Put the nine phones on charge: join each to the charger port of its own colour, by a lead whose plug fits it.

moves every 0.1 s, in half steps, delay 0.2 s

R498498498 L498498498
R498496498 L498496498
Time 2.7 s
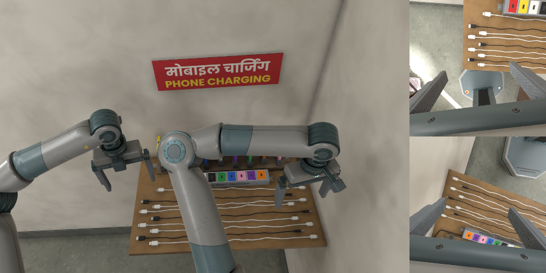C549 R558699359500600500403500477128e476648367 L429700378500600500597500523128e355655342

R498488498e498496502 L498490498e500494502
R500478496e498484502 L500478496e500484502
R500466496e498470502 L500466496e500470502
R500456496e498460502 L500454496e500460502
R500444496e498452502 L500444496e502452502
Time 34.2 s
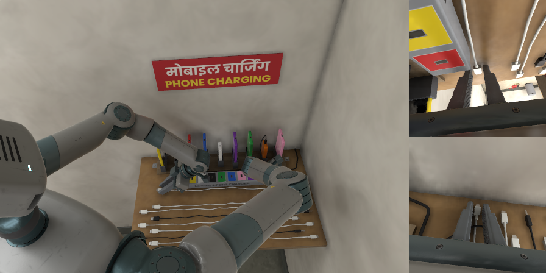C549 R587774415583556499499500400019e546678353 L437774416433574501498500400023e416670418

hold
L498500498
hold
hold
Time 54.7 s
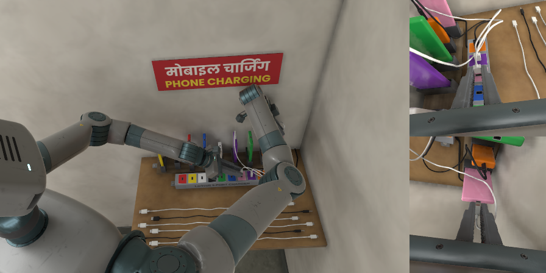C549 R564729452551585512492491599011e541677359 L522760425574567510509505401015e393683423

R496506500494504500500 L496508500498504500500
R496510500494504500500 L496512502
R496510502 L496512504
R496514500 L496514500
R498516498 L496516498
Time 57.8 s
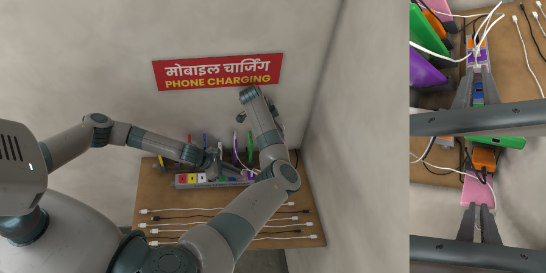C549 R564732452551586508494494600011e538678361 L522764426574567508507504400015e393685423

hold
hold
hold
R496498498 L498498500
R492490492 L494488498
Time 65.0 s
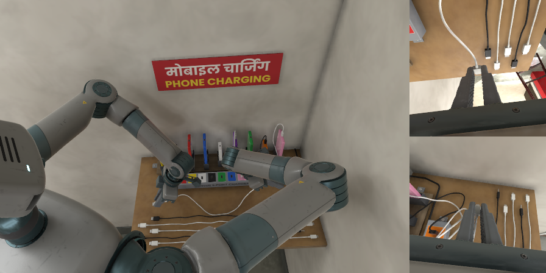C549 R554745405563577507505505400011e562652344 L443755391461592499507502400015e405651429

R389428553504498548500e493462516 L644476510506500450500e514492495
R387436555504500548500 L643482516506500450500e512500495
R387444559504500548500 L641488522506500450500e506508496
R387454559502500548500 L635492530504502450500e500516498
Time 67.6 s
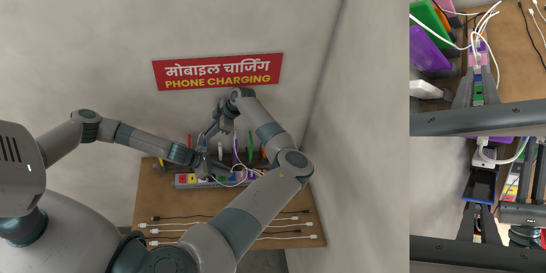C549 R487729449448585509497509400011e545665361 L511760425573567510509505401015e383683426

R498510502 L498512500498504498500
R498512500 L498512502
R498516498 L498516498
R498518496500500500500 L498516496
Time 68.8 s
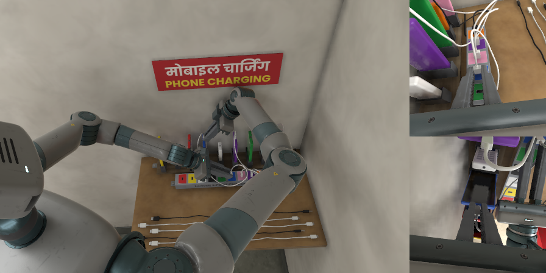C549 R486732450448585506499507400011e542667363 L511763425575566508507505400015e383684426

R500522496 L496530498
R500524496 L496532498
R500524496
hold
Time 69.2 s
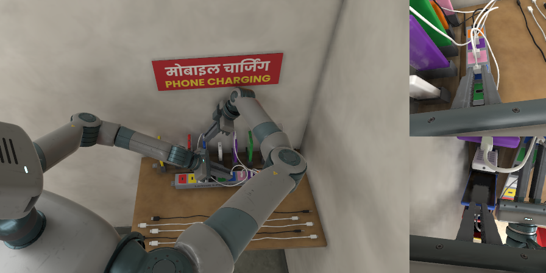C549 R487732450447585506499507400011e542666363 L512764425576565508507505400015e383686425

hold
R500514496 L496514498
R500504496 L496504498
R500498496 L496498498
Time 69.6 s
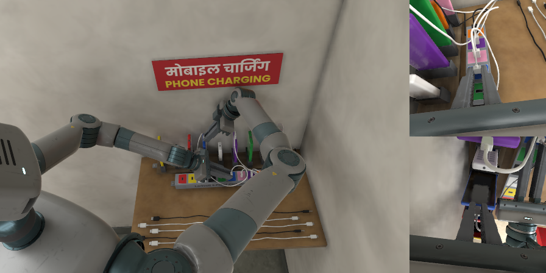C549 R487732450447585506499507400011e541666363 L512764426576564508507505400015e383686425

R500496496 L496494498
R498494496
L496492496
hold
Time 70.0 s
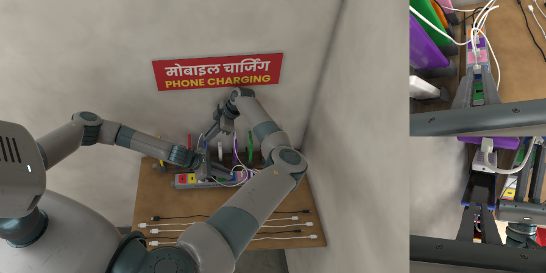C549 R487732450448586505499506400011e542666363 L512764426574566508507504400015e384684426

hold
R496496496 L496496496
R496498496500500500517 L498498498500502498517
hold
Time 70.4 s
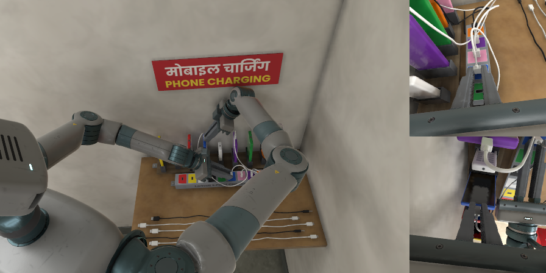C549 R487732450449586506499506400011e542665363 L512764426574567508507504400015e384684425

hold
L498500498500500500500
R500500498 L498498498
R504490492 L492486496
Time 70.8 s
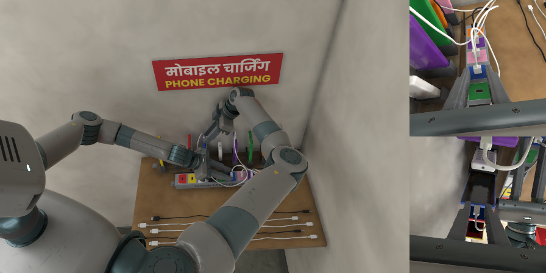C549 R487732450449586505499506400028e542665363 L511764426574566508506504400032e384684426

R511480482 L484470493
R522464465500500492500 L470448491500500508500
R530456447501500484500 L459432486499500516500e492416536
R537456432499500472500 L449426480499500526500e508382542
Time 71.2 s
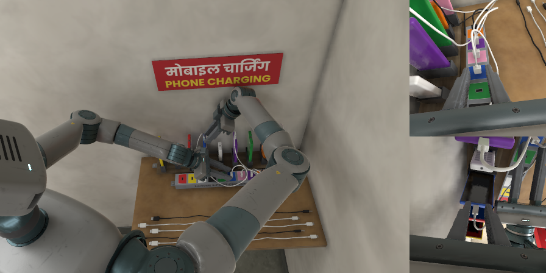C549 R489730448449586505499506400028e545664361 L510761425574567508507504400032e382682427

R541462424500502462500 L441432471498500536500e524370537
R544476420500502456500 L431444467498500542500
R546486420500500452500 L426456461496500546500
R550498420498500452500e525448481 L416468454496500548500
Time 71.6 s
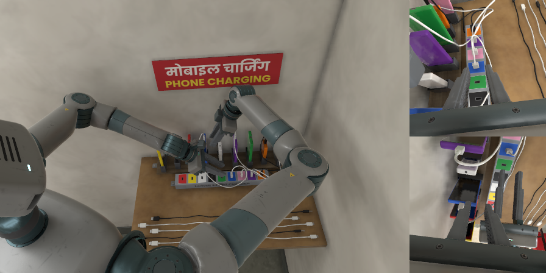C549 R495723437466594506500507400028e554656354 L501750421562578508506505400032e383664433

R554504420498500452500 L412474450496500548500
R560512423498502452500 L406482444498500548500
R564520423498502454500 L403488442498500546500e538434496
R569526425498500452500 L397496437498500548500
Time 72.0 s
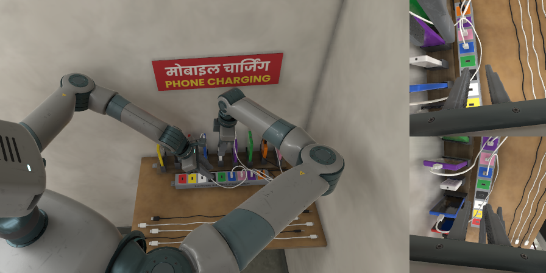C549 R504724424493600506501507400028e558648350 L488745414540591506505504400032e387648435

R573534425496500452500 L395502435496500546500
R579538427496500452500 L391508433496500548500
R581544432498502452500 L389512433496500546500
R585548434498502452500 L387518431496500548500e541490488
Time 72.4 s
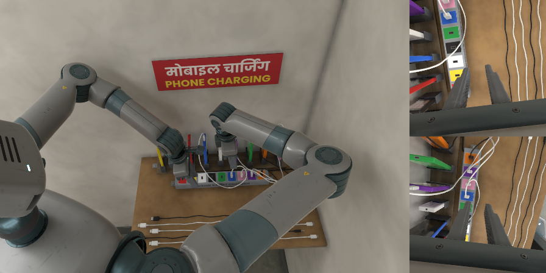C549 R516729412520598506502505400028e560646348 L472745404516599505505504400032e392640434

R589554434498502452500 L387524431496500548500e547498484
R593558436498502452500 L389528433496500546500
R597560438498502452500 L391532435496500546500
R597564440498500452500 L395536437496500546500
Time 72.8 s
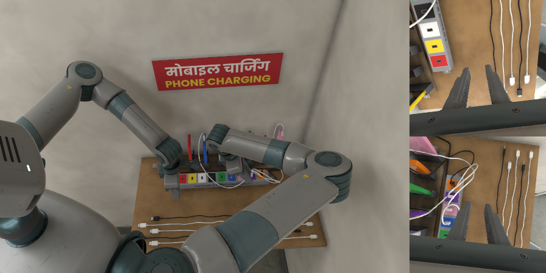C549 R531738402545589505502504400028e561650346 L454748393490599503504503400032e399639432

R597566442496500452500e490546504 L401540441496500546500
R597570444496500452500 L408546446496500546500
R597572446498502452500 L416548452498500546500
R596574448498502452500 L424552459496500546500
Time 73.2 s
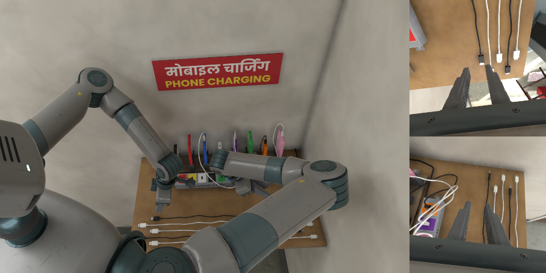C549 R548749392567574503503502400028e561657345 L438755384466594501503502400032e406646429

R590574450498502452500 L436554465496500544500
R580568456498502456500 L451554474496500540500e534584465
R568558463498500462500 L465548482498500534500e522588467
R547542474499500472500 L476536491499500526500e511572474
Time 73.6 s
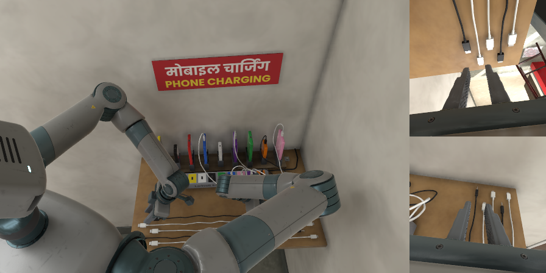C549 R563762384584554501501500400028e557669345 L427764378443582499503500400032e413658423

R531528481499500482500 L484524495499500516500
L492512498500500508500
R504504494500500496500
hold
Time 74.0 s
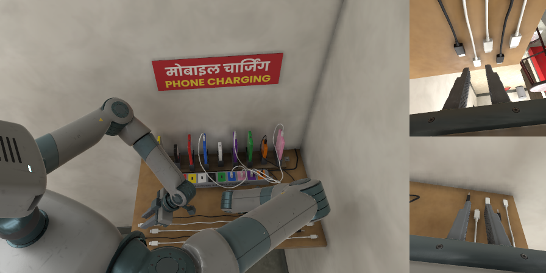C549 R570768381591542501501499400028e554676345 L424769377434575498503500400032e415668420

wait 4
L498500500
hold
hold
R502510498500496500491 L492512502500500500491e490524498
R506522498500494500500 L488524501500502502500e478544497
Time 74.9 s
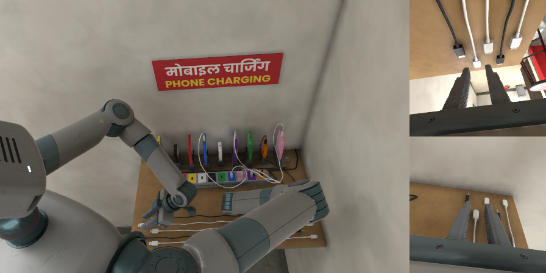C549 R571768381591542501501500400028e554676345 L424769377434575498503500400032e415668420

R508528498 L486530499e476548495
R504524500 L488526499
R500516500 L492518500
R498510498 L496512500
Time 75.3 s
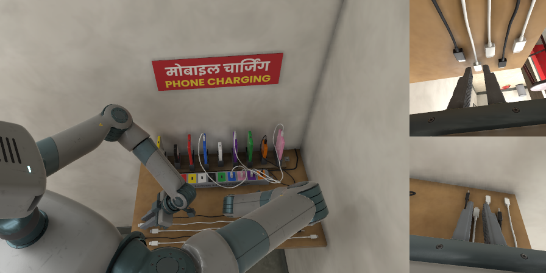C549 R572772381591542503504500400019e553678345 L423773377433574498502499400023e412674419

hold
hold
L498502498500500498500
R498500500500500502481 L498502498500500498477
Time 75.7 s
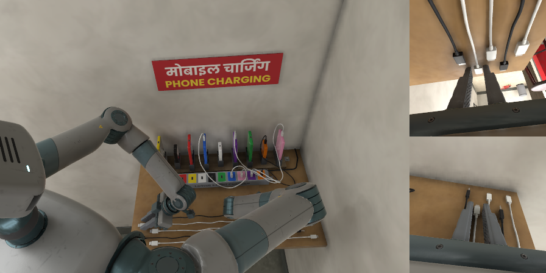C549 R572774381591542503504500400020e552679345 L422774377433574499502500400023e412675419

hold
hold
hold
R498500498500500500500
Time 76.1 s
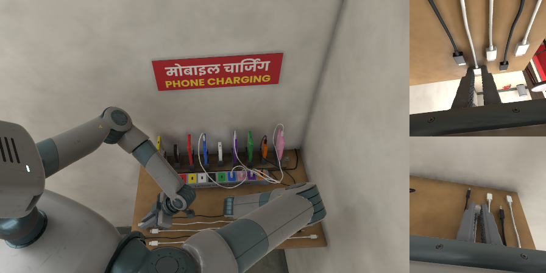C549 R572774381591542504504500400011e553679345 L423774377433574499502500400015e412675419

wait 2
R496488498500500496500 L498492498500500504500
R494474500 L500478498500500506500
R485444511500500502500 L504454498500500498500
R477418525501500514500e528430505 L512434501503500486500
R466402539503498526500e540404500 L522426505503500472500
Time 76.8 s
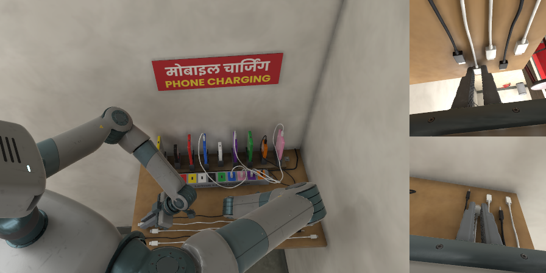C549 R571771381591541504504500400011e553678345 L423772377431573498502500400015e413674419

R458396550502498536500 L534430510504500462500
R451398558502498542500 L551436514504500456500
R449398568502498546500 L567442521504500454500
R449404572504498546500 L587448528504500454500
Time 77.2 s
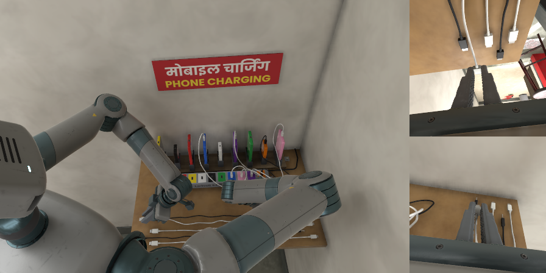C549 R565755389582556505505502400011e560662344 L428761379446584501502502400015e408662425

R449408576504498546500 L599456532504500454500
R449414576504498546500 L610462539504500452500e479456515
R448418578504498548500 L618468543504500452500
R450426578504498548500 L624474550504500452500
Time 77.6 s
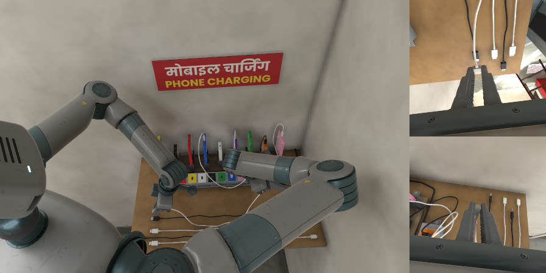C549 R557740400565576507505505400011e565648341 L444753384469595503503504400015e403654429

R454434578504498548500 L628482554504500452500
R457444576504498548500 L628488558504500450500
R459450576504498548500 L625492560504500450500
R459460576502498548500 L619498563504500450500e474520507
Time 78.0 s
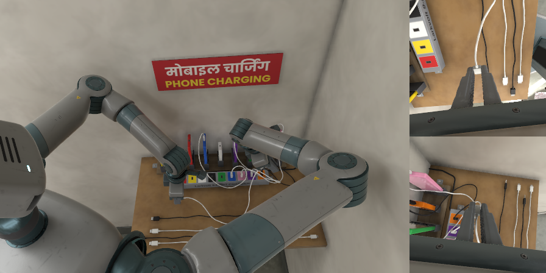C549 R550729413542590509504507400011e566641340 L464750392495600505504505400015e400651430

R461468574502498546500 L611502565504500450500
R463478574502500546500 L601508567504500450500
R467484573502500546500 L591512566504500450500
R467492571502500548500 L579516566504500450500
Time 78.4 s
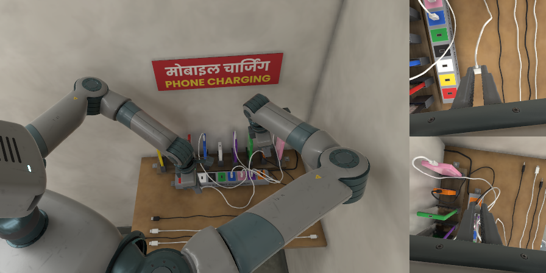C549 R544724426516598509503509400011e565640342 L484750403522597507505506400015e396655432

R469496569504500548500e474530537 L567520563504500452500
R471504565502500546500 L553522558504500452500
R473508561502500542500 L542524552504500454500
R478512553502498540500 L526524545502500456500e436578489
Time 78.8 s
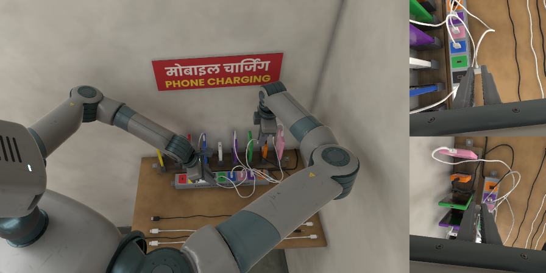C549 R539723437489599509500510400011e561644347 L496753414547588509507506400015e388665432

R480514545502498538500 L516524541502500460500e437576485
R484514537502500534500 L509524532502500464500e441570483
R489514530501500528500 L503522526501500470500
R491514524499500520500 L499518520501500476500
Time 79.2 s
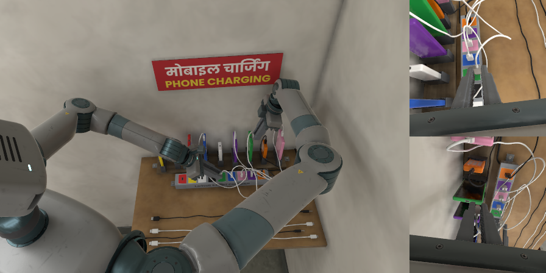C549 R536725446467594510499510400011e555651354 L501757421566575510508506400015e378677430

R491512522499500514500 L497516518501500484500
R493510516 L497514514
R496506510
L498504502
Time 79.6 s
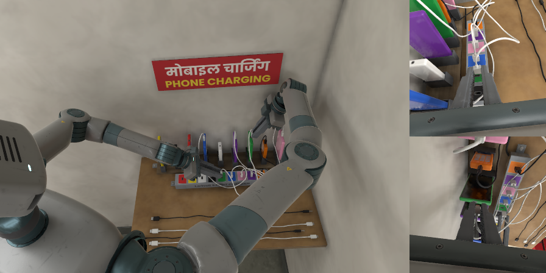C549 R535728450458590509498509400011e549655360 L501760425573567510509505400015e372684428

R498500498
hold
hold
hold
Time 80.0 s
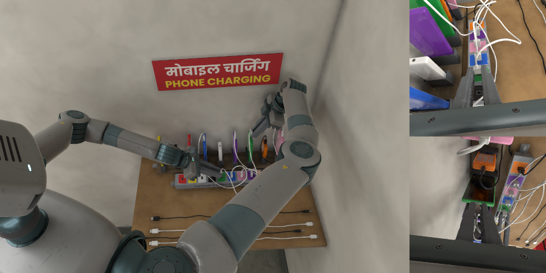C549 R535729451457590509498509400011e548656361 L501760425574567510509505401015e372684427

hold
R496498496
hold
R496496494
hold
R496496496
hold
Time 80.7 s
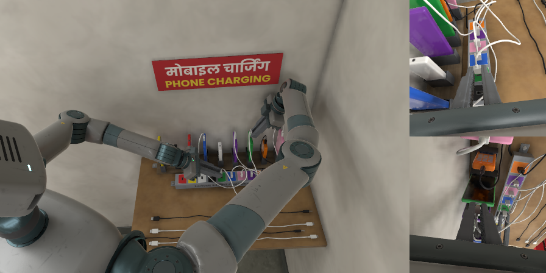C549 R535729451458590509498509400011e548656360 L501760425574567510509505401015e372684427

hold
R496502500498498500500 L498504498500502498500
R496504502494496500500 L500508500498504498500
R496508500 L500512500
R494510500 L498510500
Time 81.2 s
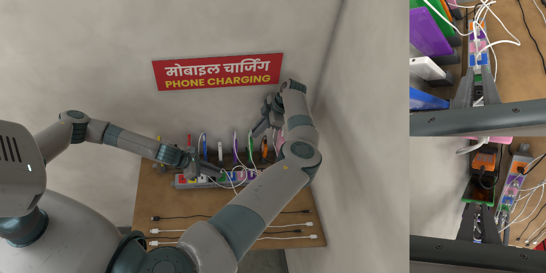C549 R535729451457590509498509400011e546656362 L501761425574567510508505400015e372684427

R496514496 L498514500
R496518496500500498500 L496518498
L496516498
R498516496
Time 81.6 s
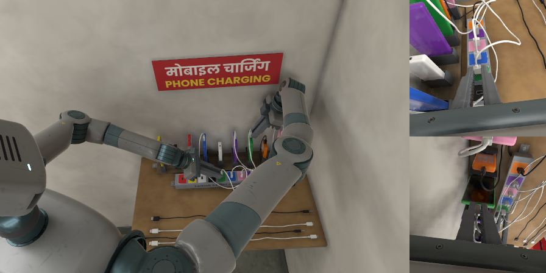C549 R535730451457590506500507400011e544656364 L501762425575566508507504400015e373685427

hold
hold
R498518496 L496518498
R500522496 L496524498
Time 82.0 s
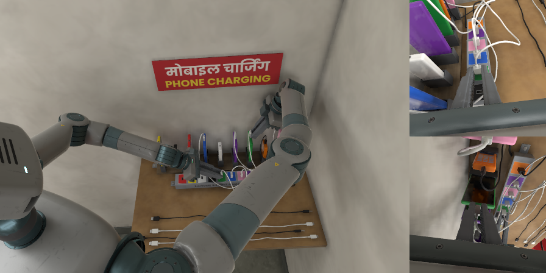C549 R535731451457590507500507400011e543657365 L501763425575565508507505400015e372686426

R498526496 L496532498
R500530496 L494536498
hold
hold
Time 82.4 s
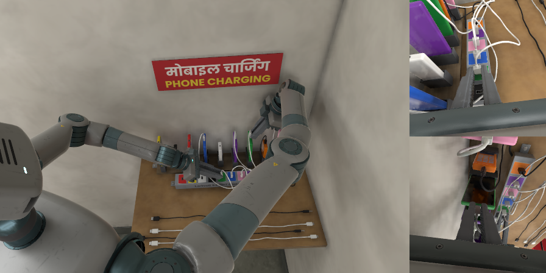C549 R534732451457590507500508400012e542658365 L501763425576564508507505400015e372687426

L494528500498500508500
hold
hold
hold
